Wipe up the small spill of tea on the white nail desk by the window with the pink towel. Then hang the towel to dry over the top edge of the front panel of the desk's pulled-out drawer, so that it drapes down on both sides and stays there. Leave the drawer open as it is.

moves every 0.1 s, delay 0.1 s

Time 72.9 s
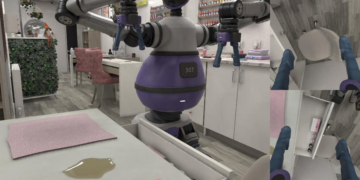C511 R493505487500600500589500546100e424463525 L592521489500600500589500545100e652461542

hold
R500500499
R500500495500500499500
R499499488500501497500
R497499479499501495500
R496500471498501493500e498515494
R494501464498502492500e498519491
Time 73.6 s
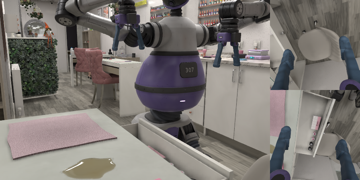C511 R493504482505600500589496545100e423465524 L592521489500600500589500546100e652461542

R490504458498502491500e500519490
R486508453498502491500e501520489
R482512449498503492500e502524486
R479519446497503494500e504525484
R476526445497503496500e506524481
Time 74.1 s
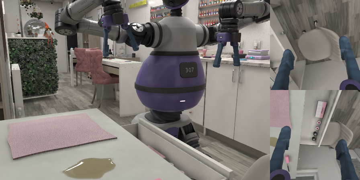C511 R486507458521598496589483542100e423477518 L592521489500600500589500546100e652461542

R474532446498502497500
R472537449
R471543454499501502500e512521479
R472545459500501505500e514518479
R473544464500499506500e516515479
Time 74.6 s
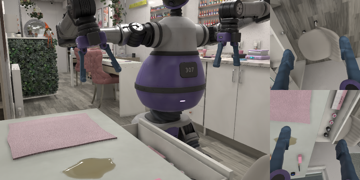C511 R472526430525597494589479540100e429490506 L592521489500600500589500546100e652461542

R474542470500498507500e516514481
R475539475501498509500e517511482
R476535480501497509500e516508484
R479529484501497509500e515506486
R481523488501497509500e513503488
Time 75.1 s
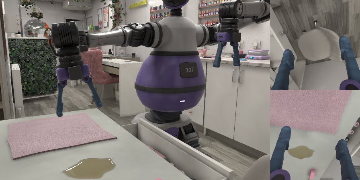C511 R458548415513599497590489543100e438497495 L592521489500600500589500545100e652461542

R484517491501497508500
R488512493501498506500
R492508495500498504500
R495504498500499503500
hold
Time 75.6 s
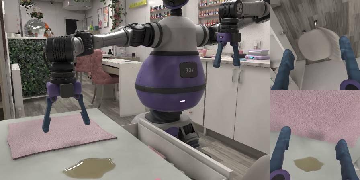C511 R450557410501600500588499547100e444499490 L592521489500600500589500545100e652461542

hold
R500504500500500500474
R500509500
R501516500
R501520500
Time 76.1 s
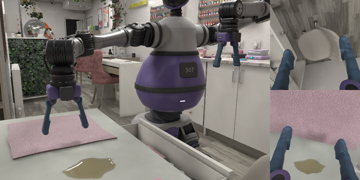C511 R450559410500600500588500547086e445500490 L592521489500600500589500545100e652461542

R501518500499500500500
R500513500
R500509500
R500507500500500499488
R501505499
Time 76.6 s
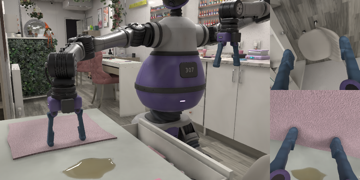C511 R450567410500600499588500547074e446502490 L592521489500600500589500545100e652461542

R501505498500499500490
R501506498500499501490
R501506498500500501490
R501506498500500500490
R500506498501500500490
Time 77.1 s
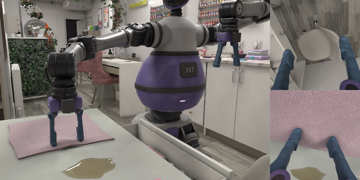C511 R450567409500600499588500548053e446503489 L592521489500600500589500546100e652461542

R500506498501500500490
R501506498500500500490
R501506498500500500490
R501506498500500500490
R501506498500500501490
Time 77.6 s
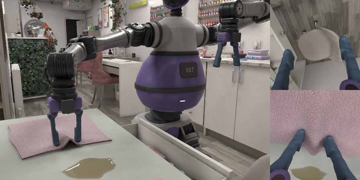C511 R450567408501600500588500548043e448503488 L592521489500600500589500546100e652461542

R501506498500500501490
R501506498500500500490
R500505498500500500490
R500505499500500500490
R500504500500500500492
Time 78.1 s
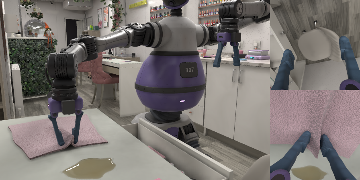C511 R451568407500600499588500547016e448503487 L592521489500600500589500545100e652461542

R500504500501500500494
hold
hold
R504503496497500501500
R510503492493500502500
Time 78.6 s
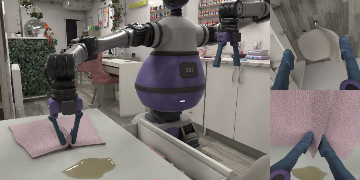C511 R451568407501600500588500547007e449503487 L592521489500600500589500545100e652461542

R517502487488500502500
R523501482484500502500
R528500479483499503500e495498503
R530500479483500503500
R531500481484500502500
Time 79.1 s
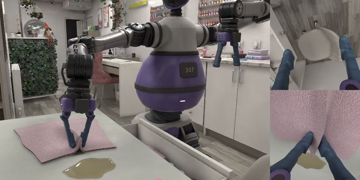C511 R461567400496597477588514546006e445503490 L592521489500600500589500546100e652461542

R529500483485500502500
R527500484487500502500
R524501483488500502500
R515501480488499501500
R503501477488499501500
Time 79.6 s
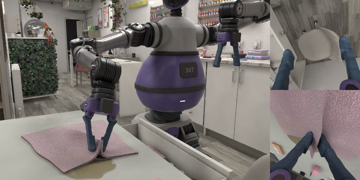C511 R475566390492588453587529540006e448505489 L592521489500600500589500545100e652461542

R489502479490500502500
R480502482493500502500
R474503484495500501500
R473503485496500501500
R474503484496501501500
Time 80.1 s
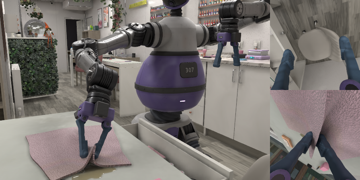C511 R470565380491579440586537536006e449507488 L592521489500600500589500546100e652461542

R477503482496501501500
R485503478496500501500
R496503474497500502500
R508504474499500502490
R517504478500499502500
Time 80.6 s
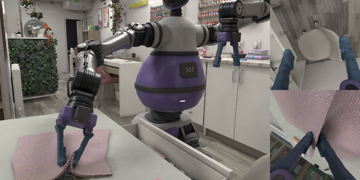C511 R461565369490575435586540533006e457509483 L592521489500600500589500546100e652461542

R523504486501495504500
R527504494503492506500
R527504503504490508500
R527504511505487510500e493498501
R525504516506486511500e488496504
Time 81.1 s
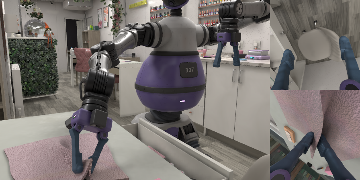C511 R472565364491577436578545543005e470509477 L592521489500600500589500545100e651461542

R523504518507486511500e489496505
R522505519507485510500
R520504520507484510500
R518504520507484509500
R516504519507485509500
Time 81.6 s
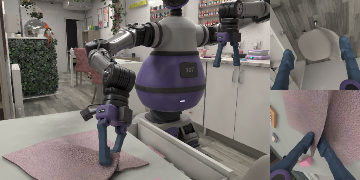C511 R485565373492581442554552566005e463507479 L592521489500600500589500546100e652461542

R515504519507484509500
R514503520507484509500
R513503520508484508500
R512502519508484508500
R511502520507484508500
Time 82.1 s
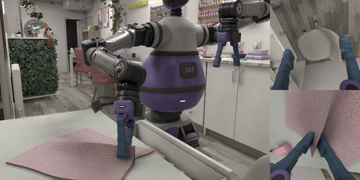C511 R493566383494587451524549584005e460506481 L592521489500600500589500545100e652461542

R510502521507484508500
R508501521507484507500
R506501520508484506500
R503501521508484506500
R502500522508484506500
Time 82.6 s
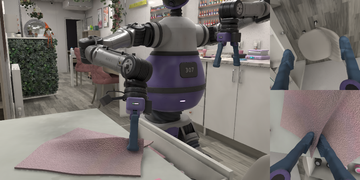C511 R498566394495592461491539592004e457504482 L592521489500600500589500545100e652461542

R501500523509484505500
R498500525510484504500
R493500531510487503500e485491508
R488501537510491502500
R485500539510495500500
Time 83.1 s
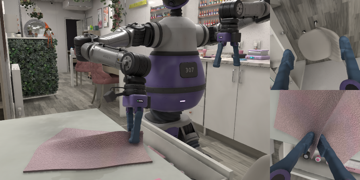C511 R497566408496597475463522590004e451501485 L592521489500600500589500545100e652461542

R482501540510499499500
R480501540509501498500
R480501539509501498500
R482500537509501499500
R484500533508501499500
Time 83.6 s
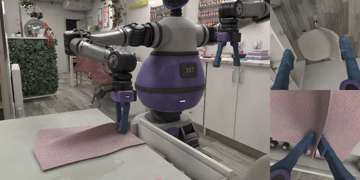C511 R487567430499600491460508591004e437497496 L592521489500600500589500546100e652461542

R488500525506501499500
R492501515504501500500
R497501507
hold
R500500500501500500500
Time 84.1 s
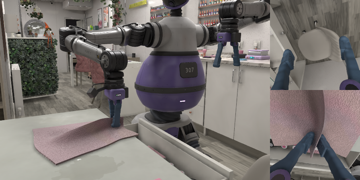C511 R482567442500600500461500592004e432493502 L592521489500600500589500546100e652461542

hold
hold
R504498503
R509495507500499500500
R517490514500497500500
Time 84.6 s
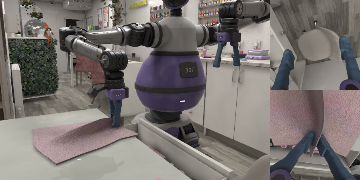C511 R482566442500600500461500592004e432493502 L592521489500600500589500545100e652461542

R524486520501496500500
R532483525501496500500
R539482527501496500500
R542483526
R544484525e514503483
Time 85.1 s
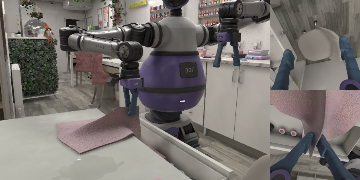C511 R497559453500600500455500589004e433494501 L592521489500600500589500545100e652461542

R545486524
R545486523
R545488524
R545492524
R543503522
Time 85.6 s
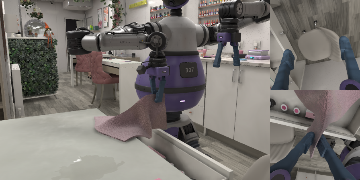C511 R522551467500600500455500589004e445497489 L592521489500600500589500546100e652461542

R540514521
R534525518
R528532515e525515490
R522536512
R517539509
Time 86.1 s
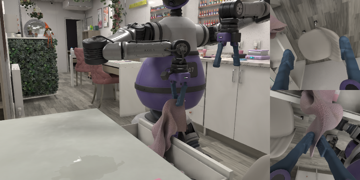C511 R542560477500600501455499589004e462505479 L592521489500600500589500545100e652461542

R512540506
R508538505
R504534503499499499500
R500531500
R498530499
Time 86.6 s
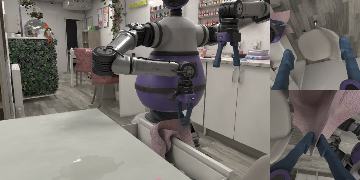C511 R549581480500600500454500589004e469515480 L592521489500600500589500545100e652461542

R497527498
R497521499
R497514499
R498507499
hold
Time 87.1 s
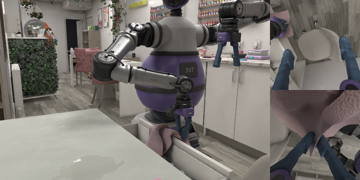C511 R547594480501600500454500589004e469520482 L592521489500600500589500545100e652461542

hold
hold
hold
hold
hold
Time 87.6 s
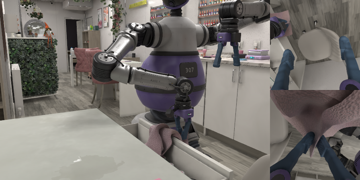C511 R547594480501600500454500589004e469520482 L592521489500600500589500546100e652461542

hold
hold
hold
hold
R500501500500500501521
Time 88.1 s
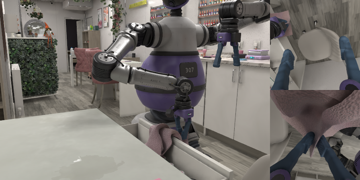C511 R547594480501600500454500589004e469520482 L592521489500600500589500545100e652461542

R501502500500500500540
R501502500500500500540
R500502500500500500540
R501501501500499500524
R502499502
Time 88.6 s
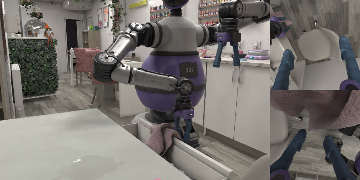C511 R547595480500600500454500589048e469521482 L592521489500600500589500545100e652461542

R504495502
R506490503
R510481505
R514473507501500500506
R514467507e512488491
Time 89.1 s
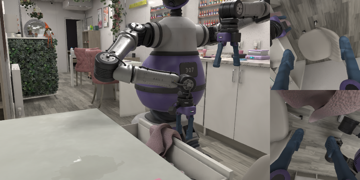C511 R550590481501600500453501589050e471520481 L592521489500600500589500546100e652461542

R512464506500500500521
R508457504
R504452502500501500524
R501455501
R500462501501500501508
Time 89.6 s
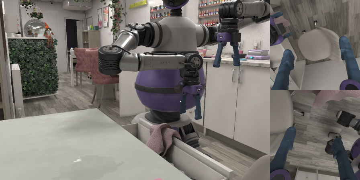C511 R556568484501600500454501589092e475512476 L592521489500600500589500546100e652461542

R500473500
R500483499500500500500
R500493500
hold
hold
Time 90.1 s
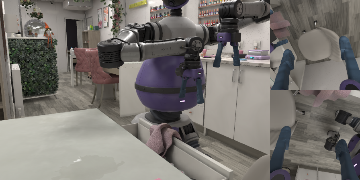C511 R556555484501600500454500589100e476507475 L592521489500600500589500545100e652461542

hold
R500500500
hold
hold
hold
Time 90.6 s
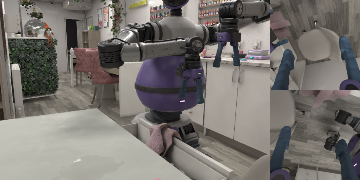C511 R556555484500600500454500589100e476507475 L592521489500600500589500545100e652461542

hold
hold
hold
hold
hold
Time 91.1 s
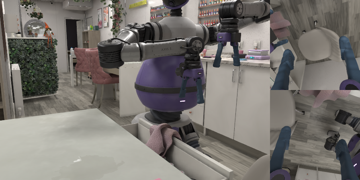C511 R556555484500600500454500589100e476507475 L592521489500600500589500546100e652461542

hold
hold
hold
hold
hold
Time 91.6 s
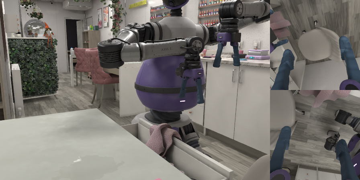C511 R556555484500600500454500589100e476507475 L592521489500600500589500546100e652461542

hold
hold
hold
hold
hold
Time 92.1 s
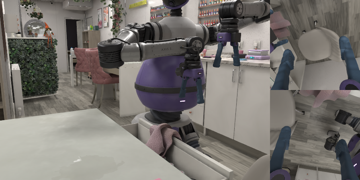C511 R556555484500600500454500589100e476507475 L592521489500600500589500545100e652461542

hold
hold
hold
hold
hold
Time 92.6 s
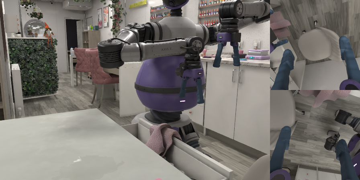C511 R556555484500600500454500589100e476507475 L592521489500600500589500545100e652461542

done
